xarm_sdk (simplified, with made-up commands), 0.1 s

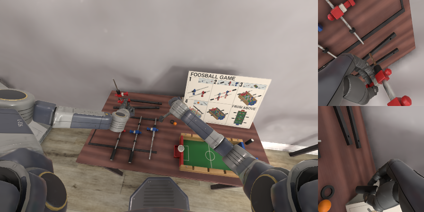R 553 -117 74, 18 -40 -90, 92 39 0, 5, tips 15 33 124, 15 62 125, 7 44 64, -9 41 58, -20 38 54. L 560 194 146, 100 0 -3, 3 -7 100, 8, tips 15 -35 123, 24 -59 125, 6 -57 124, -10 -41 59, -20 -38 54. Base. Head 0 53. Camera 108 0 701, 60 0 -80, 0 -100 0
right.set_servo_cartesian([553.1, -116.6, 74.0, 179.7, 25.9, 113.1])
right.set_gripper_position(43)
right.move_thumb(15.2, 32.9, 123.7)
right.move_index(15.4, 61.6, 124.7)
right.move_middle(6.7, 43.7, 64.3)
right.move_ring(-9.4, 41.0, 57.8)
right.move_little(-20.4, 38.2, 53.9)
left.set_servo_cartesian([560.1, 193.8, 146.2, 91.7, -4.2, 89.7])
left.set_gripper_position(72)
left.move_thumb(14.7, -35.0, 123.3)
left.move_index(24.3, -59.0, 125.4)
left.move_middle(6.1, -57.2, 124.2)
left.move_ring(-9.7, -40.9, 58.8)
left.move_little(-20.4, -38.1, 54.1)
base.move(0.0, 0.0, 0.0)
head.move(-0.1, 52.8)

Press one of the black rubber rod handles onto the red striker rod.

right.set_servo_cartesian([552.6, -103.3, 95.4, 179.5, 26.6, 115.5])
right.set_gripper_position(0)
right.move_thumb(16.4, 41.8, 121.3)
right.move_index(16.6, 52.6, 121.8)
right.move_middle(6.6, 43.7, 64.2)
right.move_ring(-9.6, 41.3, 57.3)
right.move_little(-19.8, 38.1, 54.2)
left.set_servo_cartesian([560.1, 193.9, 146.3, 91.7, -4.2, 89.7])
left.set_gripper_position(0)
left.move_thumb(18.0, -57.4, 114.1)
left.move_index(21.4, -45.9, 120.0)
left.move_middle(5.4, -47.7, 119.6)
left.move_ring(-10.0, -40.4, 58.8)
left.move_little(-19.8, -38.9, 54.2)
base.move(0.1, 0.1, 0.0)
